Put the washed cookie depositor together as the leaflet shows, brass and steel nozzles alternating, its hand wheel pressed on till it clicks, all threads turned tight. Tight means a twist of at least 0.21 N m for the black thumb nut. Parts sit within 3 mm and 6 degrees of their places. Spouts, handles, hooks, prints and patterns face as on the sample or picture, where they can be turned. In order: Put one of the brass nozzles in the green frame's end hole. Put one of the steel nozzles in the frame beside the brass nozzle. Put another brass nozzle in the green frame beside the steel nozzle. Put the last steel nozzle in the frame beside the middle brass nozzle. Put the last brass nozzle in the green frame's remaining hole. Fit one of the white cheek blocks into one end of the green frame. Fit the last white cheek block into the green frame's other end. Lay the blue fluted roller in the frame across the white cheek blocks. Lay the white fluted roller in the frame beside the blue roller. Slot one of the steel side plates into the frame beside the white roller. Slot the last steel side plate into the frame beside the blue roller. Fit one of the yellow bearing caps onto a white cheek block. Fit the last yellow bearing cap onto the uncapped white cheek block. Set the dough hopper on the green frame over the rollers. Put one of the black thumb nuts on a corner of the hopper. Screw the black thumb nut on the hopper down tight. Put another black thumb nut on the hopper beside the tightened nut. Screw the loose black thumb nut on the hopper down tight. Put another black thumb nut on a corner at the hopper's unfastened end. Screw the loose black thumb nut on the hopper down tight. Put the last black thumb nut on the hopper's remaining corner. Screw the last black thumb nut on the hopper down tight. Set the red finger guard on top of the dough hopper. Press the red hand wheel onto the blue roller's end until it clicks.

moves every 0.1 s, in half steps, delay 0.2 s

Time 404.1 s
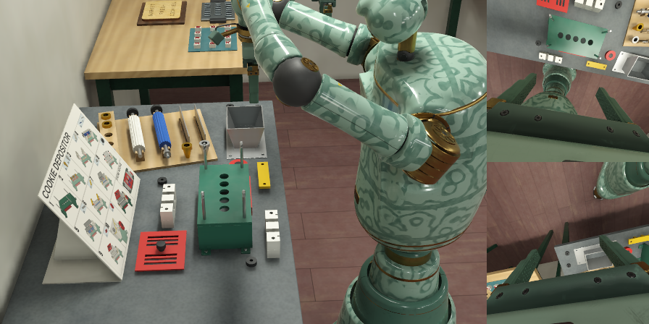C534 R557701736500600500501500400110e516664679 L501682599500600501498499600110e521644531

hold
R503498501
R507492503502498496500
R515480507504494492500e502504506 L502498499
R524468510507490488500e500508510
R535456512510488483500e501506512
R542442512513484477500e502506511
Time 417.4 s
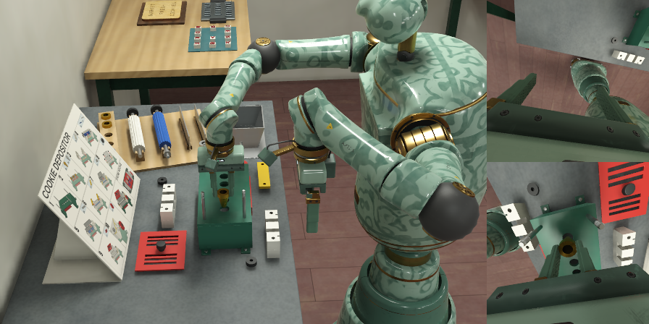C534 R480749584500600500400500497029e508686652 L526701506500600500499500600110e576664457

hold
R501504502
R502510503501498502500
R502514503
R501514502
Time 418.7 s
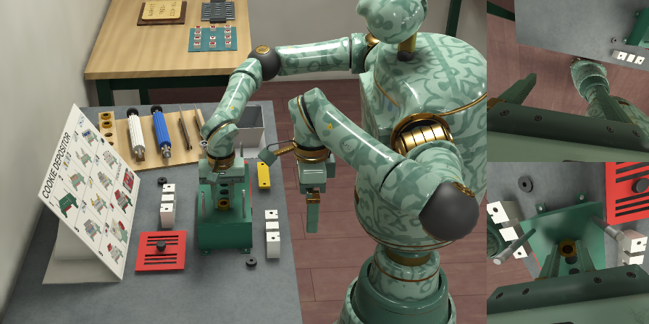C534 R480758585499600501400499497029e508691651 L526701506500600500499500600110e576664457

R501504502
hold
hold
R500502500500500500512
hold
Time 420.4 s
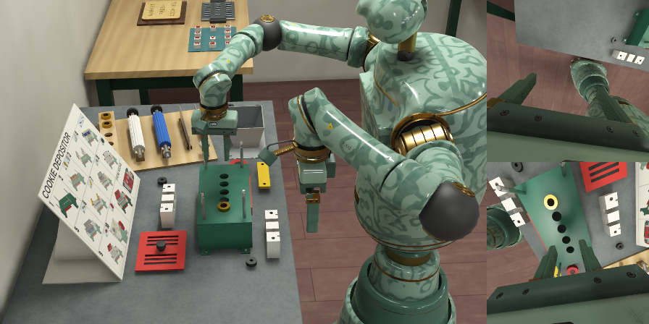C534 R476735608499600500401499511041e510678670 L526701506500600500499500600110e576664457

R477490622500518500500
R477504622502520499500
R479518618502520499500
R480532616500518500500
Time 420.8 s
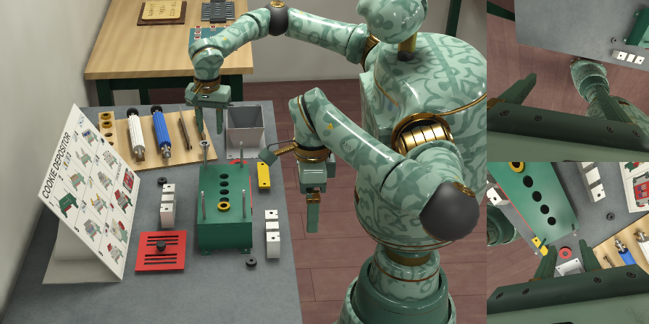C534 R471731631499600500403499522041e518675688 L526701506500600500498500600110e576664457

R481548610500518500500
R480562606500518500500
R482572597500516500500
R483578589503514501500
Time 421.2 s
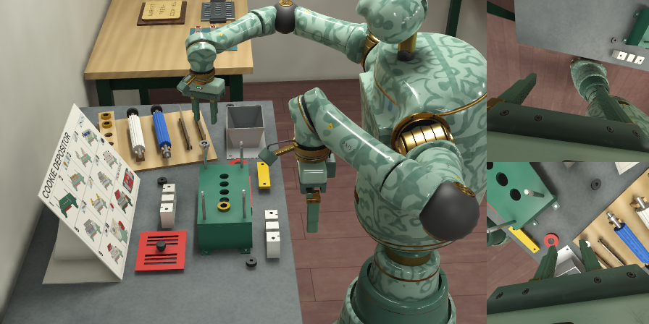C534 R466739659500600500407500538041e525678700 L526701506500600500499500600110e576664457

R487578567503510501500
R493570536501508502500
R499550513
R501522502
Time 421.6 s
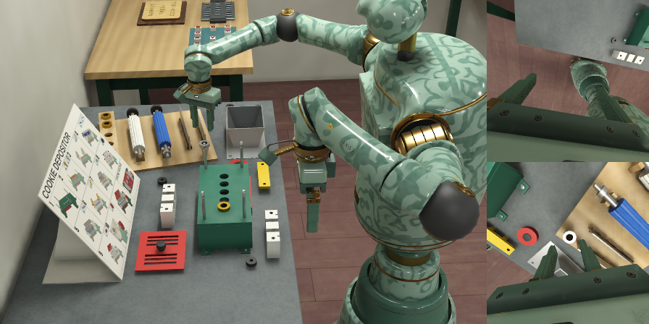C534 R462756676500600500411500546041e528687704 L526701506500600500499500600110e576664457

R500504500
R500498500500500500500
hold
hold
hold
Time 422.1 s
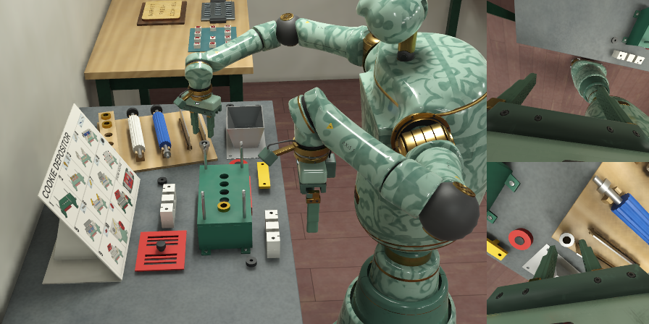C534 R462761677500600500412500547041e528690704 L526701506500600500499500600110e576664457

hold
R502498499
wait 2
R502524499500500500507
R501548502
R501548502
R500532500
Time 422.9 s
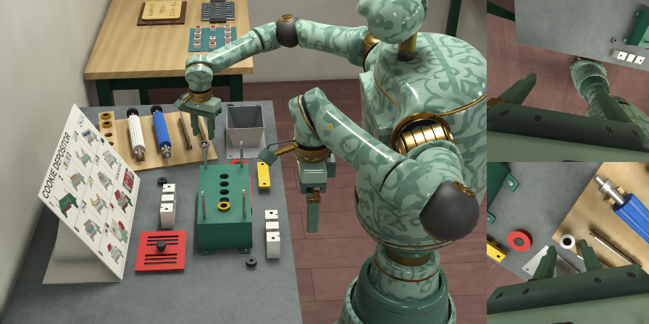C534 R462764677500600500412500547048e528691704 L527701506500600500499500600110e576664457

R502514499
hold
hold
hold
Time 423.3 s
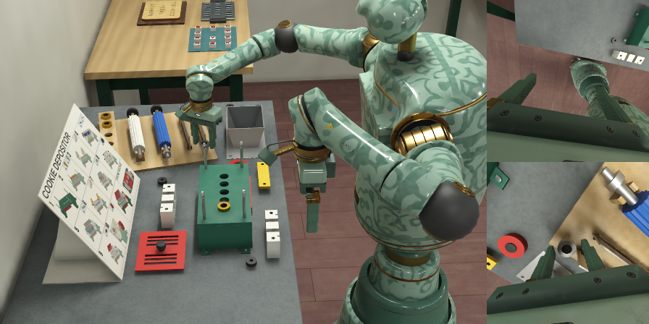C534 R462770677500600500412500547048e527695703 L526701506500600500499500600110e576664457

R500500500500500500472
hold
hold
hold
R500484500
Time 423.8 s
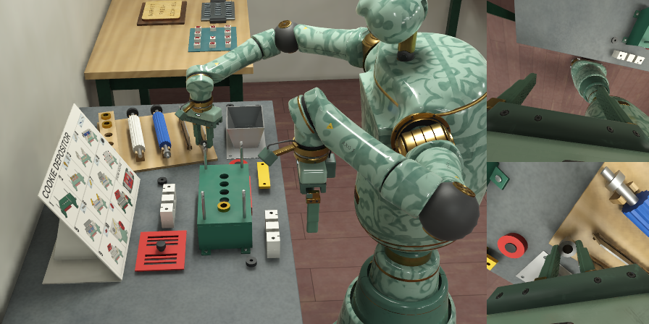C534 R462770677500600500412500547029e527695703 L526701506500600500499500600110e576664457

R500458500
R502434499
R501420497
R504410488500496500500
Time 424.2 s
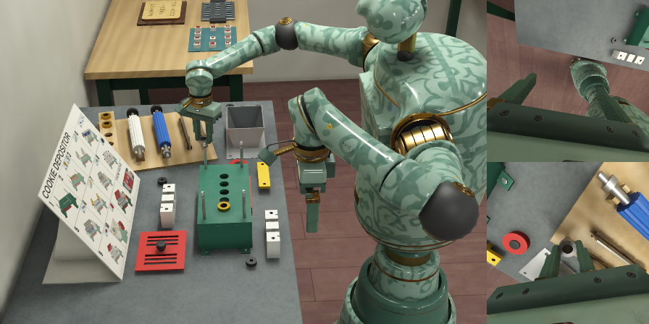C534 R462764677500600500412500547029e528693703 L526701506500600500499500600110e576664457

R507402471500490500500
R511404449499486498500
R515412427499484498500
R518426413500484500500
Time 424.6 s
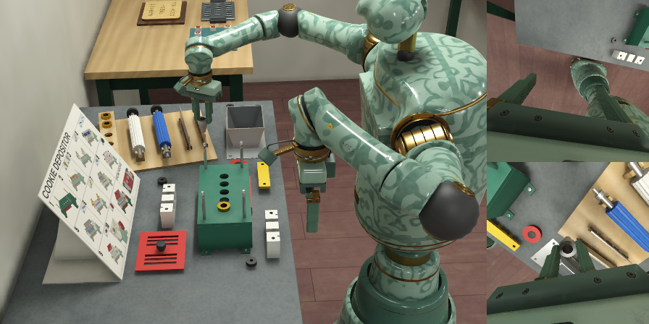C534 R463745673499600500410499543029e529683705 L526701506500600500499500600110e576664457

R519436407500484500500
R522446400499482498500
R523458395499482498500
R522474390500482500500
